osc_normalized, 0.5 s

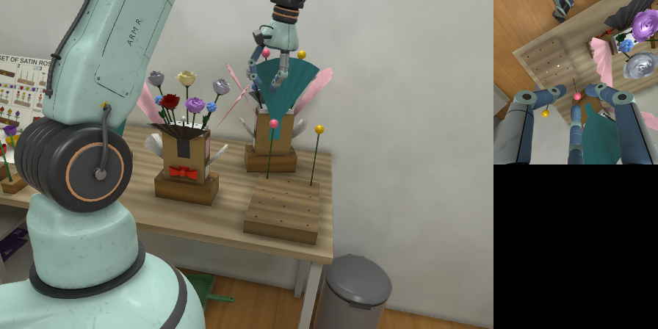R 304 -423 321, 6 12 -99, 100 6 6, 34, tips 0 -25 146, 22 13 147, -22 13 146. Base. Camera -524 -73 570, 83 -31 -47, -31 -95 7

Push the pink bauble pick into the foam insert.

[0.328, -0.280, -0.472, -0.167, 0.055, 0.393, 0.52, 0.000, 0.000, 0.000, 0.000, 0.000, 0.000, 0.000, 0.000, 0.000, 0.000, 0.000, 0.000]
